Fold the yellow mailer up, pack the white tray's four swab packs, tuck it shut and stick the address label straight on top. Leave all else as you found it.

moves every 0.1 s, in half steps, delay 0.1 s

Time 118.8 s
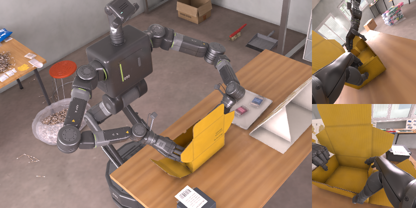C541 R493825535557574535563487423096t515482620i521609622m507612622r484609620l472603603e379772511 L532830566484598487578521559000t517461622i517442624m507455561r490457556l478458551e547783659

R502502500502500500500 L492536495502502504500i501508497
Lt500491497
Ri500503499m497501500r503504498l500507495 Li501506498
hold
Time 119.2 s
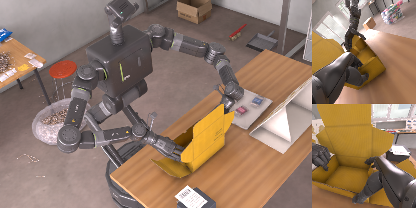C541 R493825535558574535563487423096t515483620i521609622m507612622r484609620l472603603e379773511 L531830566485598487578520559000t517464623i516444623m507455559r490457556l478458551e546783658

Ri500502499 Lt500490497
Rt500499500i500501499m497499500
Rr503502499 Lt500491497
Rm496498499r504502499
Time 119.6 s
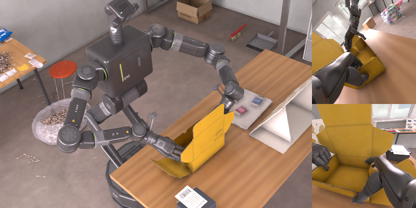C541 R493825536558574535563488423096t515482620i521612621m507614622r485612619l472607600e379773511 L531830566485598487579520559000t517464623i516444623m507455559r490457556l478458551e546783658

Lt500494499i501503499m500500502
Rm495498500r505503499l500503498 L492534497t500499500i500501500m500500501
Rr506503499 Lt500501500i500499500
Rm494498501 Li500498500
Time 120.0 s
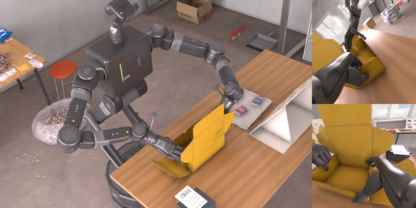C541 R493825535558574535563488423096t515482620i522612621m507613621r485612618l472608600e378773511 L531830565485598487579520559002t517466624i517445623m507455558r490457556l478458551e546784658

Rr507503499l500500499 L498528502506500500500t500499499i500496500m500500502
Rm493498501l500500499 L502516506506500496500t500499499i500496500m500500502
Rm493498500r508503498l500501499 L504506506508500495500t499504500i499493501m500500506r500501502l500501503
L504500506508500495500t499507501i499492502m499501512r500502506
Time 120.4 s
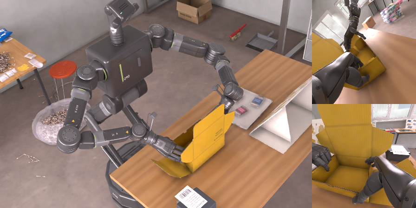C541 R493825535558574535563488423096t515482620i522612621m506614622r485613618l472609599e378773511 L531831565487598488579518559006t517469623i517441623m507455557r490457556l478458551e547783658

Rm492498500r508501499 Lt499506501i499493502m499501518r500501505l501502506
L498516504500500504500m499500516
Rr508499500 L494530500497502508500t499501500i499498500m499498512r500500502l500500503
Rm492498501r508498501 L492538497497502508500m499498512r500500502l500500502
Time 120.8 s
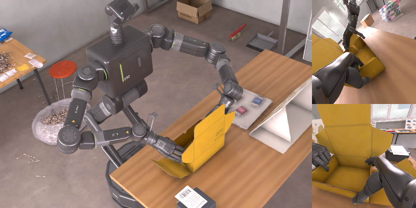C541 R493825535558574535562487423096t515482620i522612621m505613621r486616617l472610598e378773511 L531830566488599490579515560015t516475624i515432625m507458568r490459562l478461557e547782658

Rr508497501 L492538497i500499500m499498514r500500502
Rr509496501 L494532502506500498500m500497515r500500502
Rm492496501r509495501 L496528502510500497500m500497516l501500501
Rm492496500r509494502 L494528502m500496515
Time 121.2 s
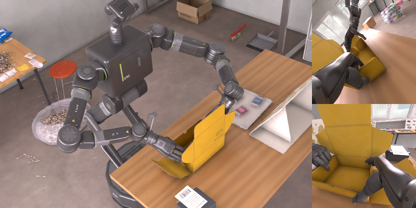C541 R493825535558574534562487423096t515482620i522612621m505614622r486617617l472610598e379773511 L531830566487598487578519559015t515475624i515431625m506459568r490459564l478461558e547783658

Rm492496500 Lm499495516r500501501
R502504502r510494502 Lm499495517
Rr510493502 Lm499494517r500501501
R502504504502498504500t500496497i500504497m491501497r510497500l500504497 L492514499508502497500t500496500i500504500m499496510
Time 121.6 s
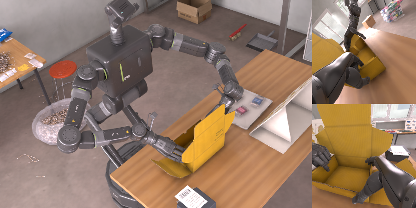C541 R493825535558574534562487423096t515482620i522612621m505613622r486616617l472610598e378773511 L532829566488599488578517560015t515475624i515431625m507459570r490460565l479461559e547783658

R503506510497500508500t501490494i500509493m491507493r511503495l499509493 L492474497513502491500m499497506e507468485
R505506516491500513500t500486491i500514489m490515487r512508491l499509492 L485444487517498487500t500496500i500505500m499498503
R505504518489500517500t497488491i500513491m490515487r511506492l498509490 L473436462513486487500i500503499m500500498
R505500518487500517500t499493493i500508494m491514487r510505493 L462466449509476489500t501485496i502514496m500500497r500500498l500500499
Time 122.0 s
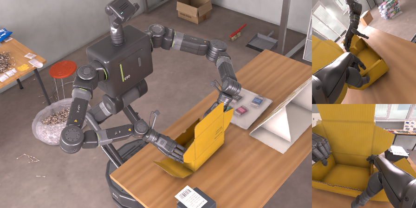C541 R493826536553580530562488423096t516470613i522624612m503622613r488626609l471619591e381772511 L530822564495600497578506562012t515473625i516435625m506456575r490460566l479461559e548777655

R505498518487500517500m492509491r511503494e547482494 L458504445507474492500t502470489i504526489m500500497r500500497l500500497
R504500520486500519500t501499498m493505494r513499498l499503496e549482494 L466540453502480496500t503461483i505529485m500500497r500500497
R506502521484498519500m494499500r515497500e552486498 L478570472500490500500t502470487i502516491m500500497r500500497l501500497
R503504510484500519500m501497505r501498503e544486499 L494582496t500480492i499513494m500500497r500500497
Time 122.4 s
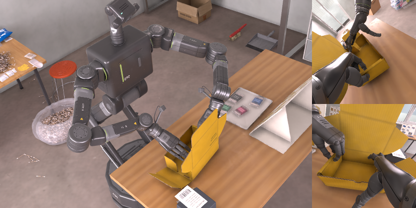C541 R494827539542588521562489422096t515465607i522629608m501634602r491632601l470622587e391769509 L523826553500600500567500574000t517466623i519448621m506456572r490460563l479461556e547775646

R501502510484502519500m502496506r498498503e546488502 L499588508t502483494i501510496m500500497r500500497l501499498
R501504508485502517500m502495505r498499503e542490501 L501586508t502486496i501507498m500499498r500500497l500500498
R504504504487502517500r497500501 L501590510504500500500t502487497i500502500m500500499l500500498
R504500494504500496500 L504502496500500500500t502488497i499497502m500500503r500499498l500500498
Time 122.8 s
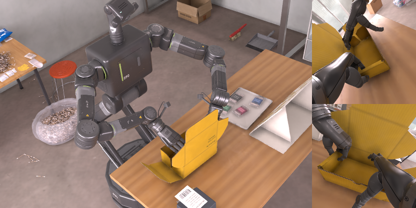C541 R493828541531595510563488423096t515465607i522629608m503630608r489630605l470622587e400766510 L523832552501600497567502574002t514471624i518451620m506456558r490460557l479460554e545779645

L500494498502500504500m500499506r500498500l500499498
R498498494 L501484490t502488497
Lt502486496r499499499l500499499
L498490504l500499499
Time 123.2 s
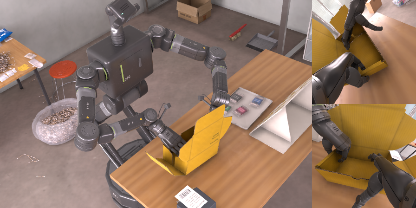C541 R494828539533593513563488423096t515465607i522629608m504629609r487630605l470622587e399767509 L523833551501600499567500574004t514470624i517448622m506455562r490457556l478459551e545780645

Lt501499500i498489503m500502510r500503508l501502506
Lm500502512r500503510l501502506
Lt501499500m500501511r500502509
Lt501498500m499499508l500500502
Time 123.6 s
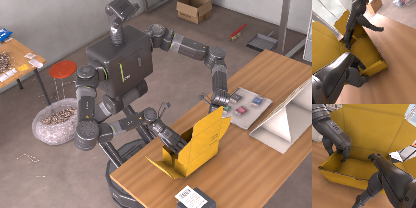C541 R494828540533593513562488423096t515465607i522629608m504629609r487630605l470622587e399767509 L523832551500600497567502574009t515471625i515438625m507457572r490460562l479461556e545780645

Lm499499503r500500505l500500502
Lm500500499r500500506
Lt501497499l500500502
Lr500500505
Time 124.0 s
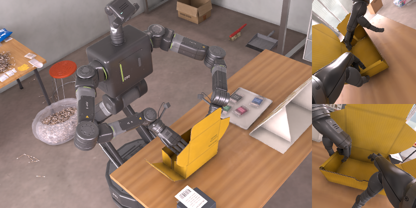C541 R494828540534593513562488423096t515465607i522629608m504629609r487630605l470622587e399767509 L523831551500600497567502574009t515471625i515437625m506456576r490460565l478461559e545780645

Lm500500499
R500494502 L500508504504500500500t501501499i500496500
R498470504 L496504500512502495500t500507500i500492500
R496442504e494464496 L494500498521504490500t500508500r500500504
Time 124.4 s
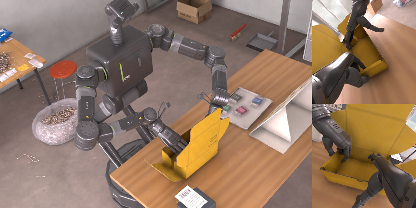C541 R494827540533593513562488423096t515465607i522629608m504629609r487630605l470622587e399767509 L523831551501600498567501574010t516471624i515435625m506456575r490460566l478461560e545779645

R492428501498496502500e489450493 L503496508515504493500
R486426497496492504500e480448494 L518494525504502500500t500502500
R481442490491482507500 L529494542r500501501
R475458482487474509500 L536494551496502504500
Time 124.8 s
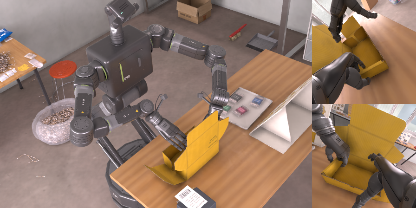C541 R492812539531594512566488426096t515465607i522629608m504629609r487630605l470622587e396758508 L525830554505600506568493573020t515478624i515429625m506456575r490460570l478461560e545776642

R470472476487472511500 L534496547r500500497
R470476472487472511500 L529500540498500504500e511498541
R472476472487472511500 L520498528498500504500r500499497
R472476472485470511500 L513496517496500504500
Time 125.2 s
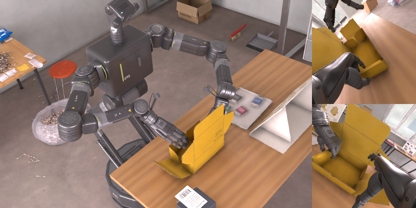C541 R485807534522597508581487442096t515465607i522629608m504629609r487630605l470622587e386750508 L532830563502600503569496572020t515478624i515429625m506456574r490460567l478461560e548777652

R470478474485470511500 L502490506496500504500
R470478474485472511500 L498482500498500504500
R470476474485472511500e465470507 L496464498498500504500
R474478476487472511500 L498448500
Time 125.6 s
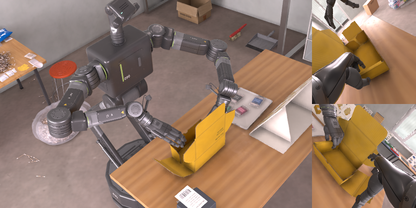C541 R479802527513599501592489462096t515465607i522629608m504629609r487630605l470622587e377745510 L532827563500600501569500572020t515478624i515429625m506456574r490460566l478461560e548776655

R483484487491482507500 L500440502498500502500
L496442498
R498498502500500500500 L479466482500496500500e499480482
L464486467500494500500
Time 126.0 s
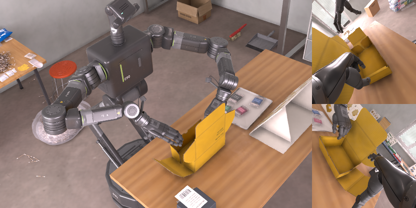C541 R476800525509600497596491473096t515465607i522629608m504629609r487630605l470622587e373741511 L532816563499600499569501573020t515478624i515429625m506456574r490460566l478461560e549773655

R500500500 L472496474
L489500491500498500500
hold
hold
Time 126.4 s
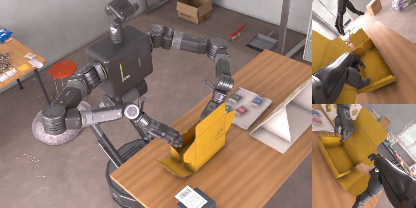C541 R476800524509600498596491473096t515465607i522629608m504629609r487630605l470622587e373741511 L527815558499600500567501574020t515478624i515429625m506456574r490460566l478461560e549771651

hold
L500498502
R498496502 L500498502
L500496504
R498496504 L500496506
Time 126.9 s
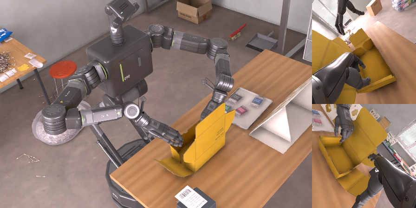C541 R476800525509600498596491473096t515465607i522629608m504629609r487630605l470622587e373741511 L527815558499600499567501574020t515478624i515429625m506456574r490460566l478461560e549771651

hold
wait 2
Rt500500501i499499501m500499501
Rt500504504i497495505m500487504r500493504l499502498
Rt501511510i496487511m500446503r500461510l501485512
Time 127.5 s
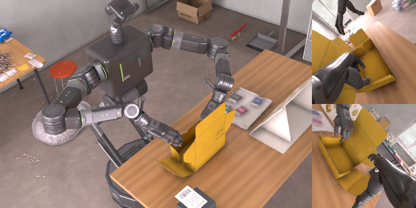C541 R476800525509600498596491473096t515465608i521628609m504628609r487630605l470622587e373741511 L527815559499600499567501574020t515478624i515429625m506456574r490460566l478461560e549771652

Rt500517513i495481513m502424480r501422490l505444516
Rt500518511i497482510m502437465r502424461l508422491
Rt500513506m503470466r503456453l507439460
Ri499495502r502488471l504474459
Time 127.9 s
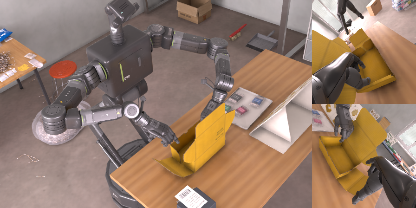C541 R476800525509600498596491473080t515484621i516608623m506548586r489545585l477551592e373741511 L527815559499600499567501574020t515478624i515429625m506456574r490460566l478461560e549771652

Rm500497493l501496480
Rm500499497l501500498
Rr500500499l501500498
R496500496500494498500t500510502i500495502r500500499 L494512494500498500500t500496500i500504500
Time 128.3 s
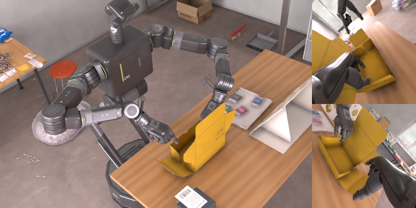C541 R476800525509600498596491473072t515488623i515606624m506544575r490540567l479539563e373741511 L527815559499600499567501574020t515478624i515429625m506456574r490460566l478461560e549771652

R489502485500480494500t500516502i500490502l500500497 L482542478500496500500
R482504476501468488500t500515501i500489501 L476570474500494500500t500496500i500504500
R478502472501464486500t500504500i500488500 L485582485t500496500i500504500
R480502470501464486500t500503500i500496500 L494580498i500504500e488534495
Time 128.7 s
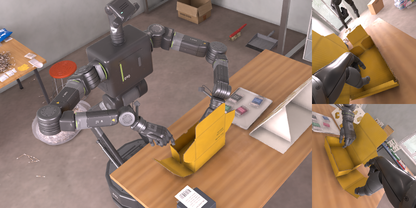C541 R473801521515599500598486489051t516504625i515594625m506544574r490540566l479539560e367743512 L524826554498600500564501576014t516474624i515433625m506456574r490460566l478461560e547775648

R482502473501464486500 L500568502t500501500i499500500e490528497
R482504473499464486500t500510500i500494501m500500499r500500499 L500554502t500491498i501509498m500500499r500500499l501500499e490524497
R482502473499464486500t499500500i500499500m501500500r500500499 L500542502t500499500i500501500m499500500l501500500e492520499
R480504470501464486500t500505500i500494500 L500526502t500494499i501506499m500500499
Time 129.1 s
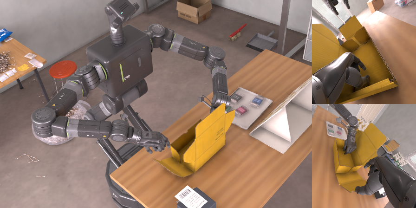C541 R470802515524597506596476514043t515508625i515588626m506544574r490540566l479539560e360747514 L524839554498600500564501576005t516468623i516439625m506456574r490460566l479461559e545782648

R478508470503464482500t501520498i502479498m500500498r500501498l500501498 L500512502t501483495i502517494m500500497r500500497l500500498
R477518466504470478500t500500499i500500499m499500500r500500501l500501500 Lt501483495
R473530462508478473500t500491500r500500501l500500501 Lt499504501i499492502m500500502r500500501l500500501
R469538461511484467500i499513500 Lt499511503i498487504m500500502l500500502
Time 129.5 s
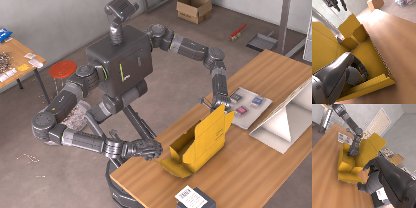C541 R465804508535593515586462534032t515515624i516580625m506544573r490540565l478539559e358755515 L524841554499600499564501577000t516461622i517450622m506456571r490460563l479461558e544783647

R465544461513492465500e487554511 Lt498513503m500500502
R467556463512498471500e493564511 Lt498513504i499490503
R474572470507500483500e503564510 Lt497513503i498490502
R485582483500500498500e513558507 Lt497513503i498490502
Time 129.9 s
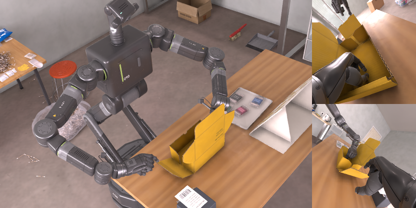C541 R459815500553581525573441534046t515505625i515588625m506544574r490540566l478539560e356766517 L523840553499600499564502577001t516465623i516441625m506456574r490460566l479461560e544783647

R498580500493500517500e516540503 Lt497513503i498491502
R517568517488498525500e518528499 Lt498514503
R538544533488496521500e522526498
R547518542495494508500 Lt498514502
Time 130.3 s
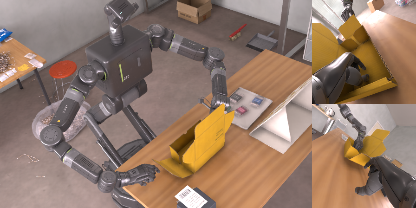C541 R459831500544587521579451537047t515505625i515589625m506544574r490540566l478539560e359775518 L523840553498600499564502577007t515467624i515435626m506456574r490460566l479461560e544783647

R545502540503494492500
R538494533509494483500e517538507
R528492526514494473500e515556517 Lt498513502i500498500
R526486524514494473500e514558521 Lt498513501
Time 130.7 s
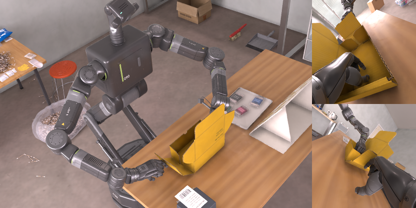C541 R468832508549583526573444539047t515505625i515588625m506544574r490540566l478539560e364782518 L523840553499600499564502577009t515469625i515434626m506456574r490460566l479461560e544783647

R534474529512490481500e523548516 Li500499499
R543464536507488491500e533536509 Li500500499
R551464542502486496500e538524501 Li500501499
R553472544500484498500e545512493 Li500502500
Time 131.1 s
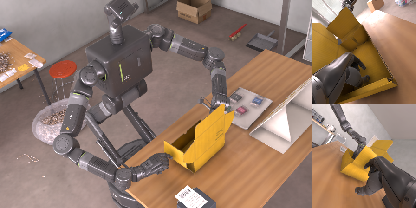C541 R476826515557574536563433540046t515505625i515588625m506544574r490540566l478539560e369792521 L523840553499600499564502577011t515471624i515434625m506456574r490460566l479461560e544783647

R557482547500484500500 Li500502500
R557492547500484500500 Lt499509502
R555500546500484500500 Lt499507502
R549508542500488500500 Lt499506501i500501500
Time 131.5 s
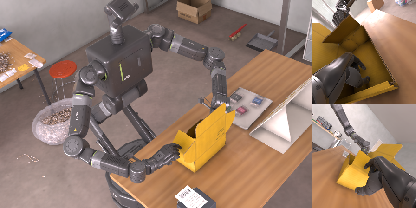C541 R487823524552574543557433547046t515505625i515588625m506544574r490540566l478539560e380795520 L523840554499600499564501577013t514474625i515436625m506456574r490460566l479461560e544783647

R545512542498492500500 Lt499505501
R534512533498494502500 Lt499504501
R519506518 Lt500503501
R506502504
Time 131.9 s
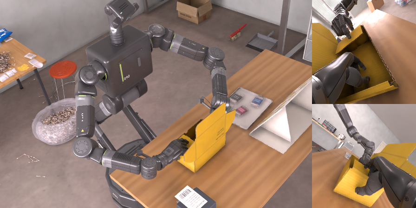C541 R495825532549574546554433551048t515504625i515589625m506544574r490540566l478539560e389798521 L523840554499600499564501577012t514473625i515436625m506456574r490460566l479461560e544783647

Rt499504500i500494501 Lt500502500
Rt499507500i500491500m501500498r500500498l501500498
R504500502500496502500t500507500 Lt500501500
R508498505496486504500t500507500m500500498r500500498e529486492
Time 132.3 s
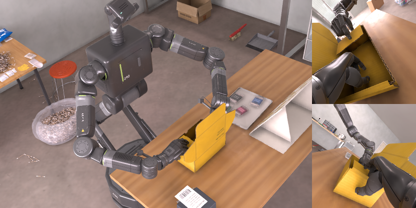C541 R495825532549575545554433551045t515505625i515586625m506544573r490540565l479539559e390798521 L524840554499600499564501577012t515473625i515436625m506456574r490460566l479461560e544783647

R510494505494482506500t500508500i501497500l500501499e535480489 Lt500500501
R506492502494488506500
R502492502494496506500t498509500 Lt500499500
R498492500494500506500 Lt500498500
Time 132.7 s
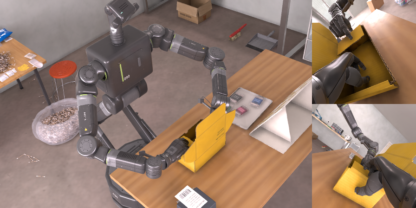C541 R496825532541578546552438558044t517505624i515583625m506544572r490540564l479540557e395795519 L524840554499600500564501577011t515472625i515436625m506456574r490460566l479461560e544783647

R498492500494500506500t498511500i500495500
R498494500494500506500t499510500i500494500 Lt500498500
R498494498492500505500t500508500i500493500 Lt500498500
R498494498491500507500t501508500i501493500
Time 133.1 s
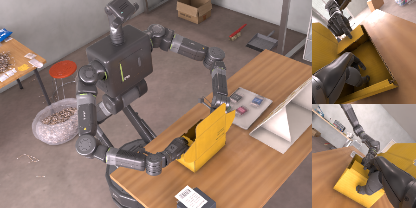C541 R495824532538582543555443561038t515510625i515582625m506544572r490540564l479540557e394793518 L524840554499600500564501577010t515471625i515436625m506456574r490460566l479461560e544783647

R498494498491500507500t501507500i501493500 Lt500497499
R498496500494500506500t500507499i500493499
R498496498494500506500t500507499i500492499
R498498498496500506500t500507499i500492499
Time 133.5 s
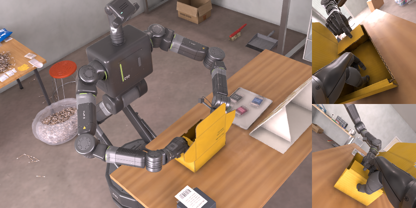C541 R495823531534586538557449564030t515516624i515577625m506544572r490540564l479540557e394790517 L524840554499600500564501577009t515471624i515436625m506456574r490460566l479461560e544783647

R498504498494500506500 Lt500497500
R498516500489500511500t500506500i500493500m500500499
R502524504483500515500 Lt500496500
R506524506478500518500t501504499i501492499
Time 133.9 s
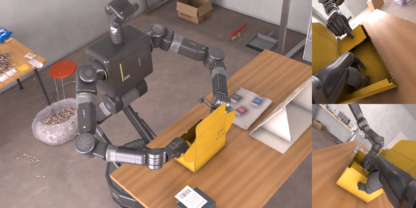C541 R494825530529590532560457567023t515521624i515573625m506544571r490540564l479540557e394788516 L524840554499600499564501577009t515471624i515436625m506456574r490460566l479461560e544783647

R506518506476500522500t501505499i501492499
R505512508474500522500t500506499e525464488
R505510508478500518500i500497500 Lt500496499
Rt500507499i500497499r500500499
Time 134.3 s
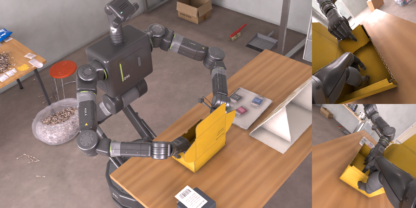C541 R495828531514598515565479573018t516523624i516567624m506544570r490540564l479540557e398783514 L524840554499600500564501577009t515470625i515436625m506456574r490460566l479461560e544783647

R502504502t500509499i500495499l500500499 Lt500496499
Rt501510499i501494499r500501499
Rt501511498i501494499
Rt501512498i501493499m500500499r500501499 Lt500495499
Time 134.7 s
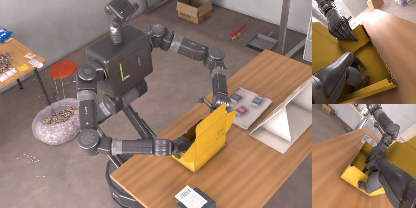C541 R495829531512599513566483573015t516524624i516565624m506544570r490541563l479540556e400781513 L524840554499600500564501577009t515471624i515437625m506456574r490460566l479461560e544783647

Rt501513497i500493498
Rt501514497i500493498l500500499
Rt501515497i500493498m500499498r500500499
Rt501516496i501493498r500500498l500500499 Lt500494499
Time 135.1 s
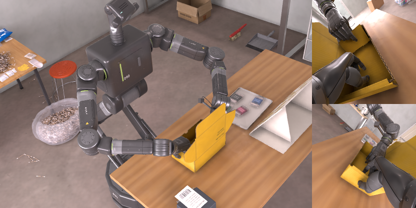C541 R495829531512599512566483573013t516525624i516561624m506544570r490541562l478540556e400781513 L524840554499600500564501577009t515471624i515437625m506456574r490460566l479461560e544783647

R502500502502498498500t501517495i501493498
R498500498504494498500t502518495m500500498
R496500494511492491500t502519494i502492497l501500499
R495502492522496482500t502520495i502491497 Li499501501
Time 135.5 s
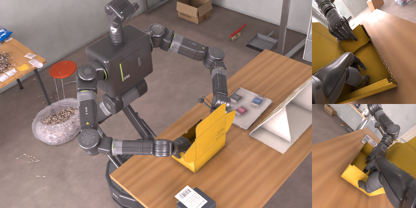C541 R494829530512598514563482575012t516526623i516560623m506545569r490541560l478540555e400781513 L524840554499600499564501577009t515470624i515436625m506456574r490460566l479461560e544783647

R493502489528500476500t501520494i501489496 Lt500494500
R491504489532500474500t501522493i501489496m500498499
R491506489532500474500t501524492m500498499 Lt501500500
R491510489532502474500t501526492i502488496m500499499r499501499l500501499 Lt500502500i499499500
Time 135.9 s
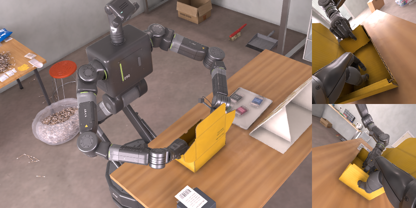C541 R494828530527591532557459571014t517525624i516559623m506548572r490541560l479540554e397787516 L524840554499600498564502577003t515465624i515438626m506456574r490460566l479461560e544783647

R491514489534502475500t501527491
R493516491532502476500 Lt500503500i499498499
Rt502529490i503483493 Lt500503500
R504506502496500506500i504477491m500498500e500492494 Lt500504501
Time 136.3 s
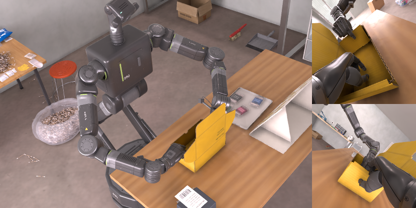C541 R493828528541578548549437560010t516531623i516562624m506549570r490542559l478541554e396795520 L524840554499600499564502577004t515467624i515438625m506456574r490460566l479461560e544783647

R506504506478500518500i505474489m500498499e499468482
R507504509474500524500t502525490i505473488r500500499 L500512506t500504502i499497501
R506506506478500520500t502526490i505473488m500498499
R504506504t502528489i505473488m500498499l500500499 Lt501506501
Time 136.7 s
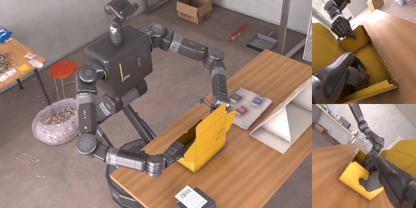C541 R493828529531588536556453568005t517533623i516559624m506547567r490542559l478541553e396790517 L524840554499600499564501577005t515467624i515437625m506456574r490460566l479461560e544783647

Rt502529488i505474488
Rt503530487i505473487m500499499 Lt501507501
Rt503531486i506472486 Lt501507501
Rt503532485i506471485m500499498r500501499 Lt501507502
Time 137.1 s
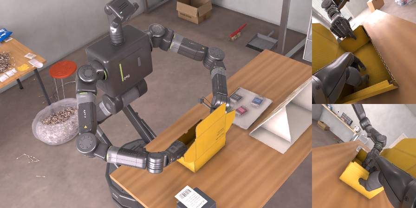C541 R493828529528590534557456569004t517533623i516558624m506546566r490542558l478541553e396788516 L524840554499600499564502577006t515468624i515437625m506456574r490460566l479461560e544783647

hold
Rt503534484i506470484m500499498l501501499 Lt501508502i499497501
Rt503534483i507469482r500500499
R504506504498500502500 Lt501509502
